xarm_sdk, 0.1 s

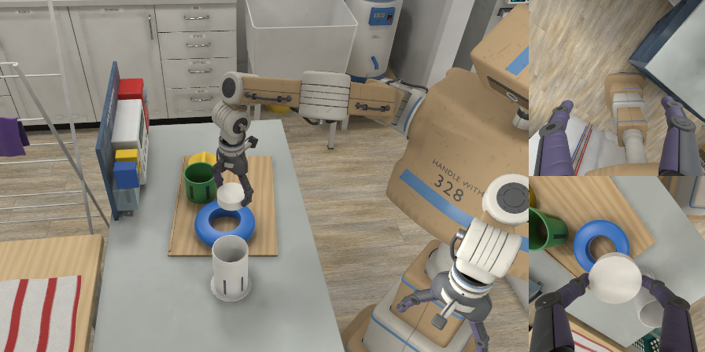R 343 -495 1072, -1 0 -100, 0 100 0, 69, tips 0 -45 146, 0 40 147. L 402 77 1170, 0 0 -100, 0 -100 0, 126, tips 0 75 146, 0 -74 147. Base. Camera 933 108 1911, -56 -48 -68, -67 74 4
right.set_servo_cartesian([342.8, -495.0, 1072.2, -179.8, -0.4, -180.0])
right.set_gripper_position(463)
right.move_thumb(0.0, -45.3, 145.8)
right.move_index(0.0, 40.0, 146.7)
left.set_servo_cartesian([401.8, 77.0, 1170.4, -179.8, 0.1, 0.0])
left.set_gripper_position(850)
left.move_thumb(0.0, 74.6, 146.0)
left.move_index(0.0, -74.1, 146.5)
base.move(0.0, 0.0, 0.0)

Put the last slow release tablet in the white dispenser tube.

right.set_servo_cartesian([390.2, -451.2, 1078.5, -180.1, -0.2, -179.9])
right.set_gripper_position(359)
right.move_thumb(0.0, -35.0, 144.9)
right.move_index(0.0, 24.9, 144.6)
left.set_servo_cartesian([401.9, 77.1, 1170.3, -179.9, 0.2, 0.0])
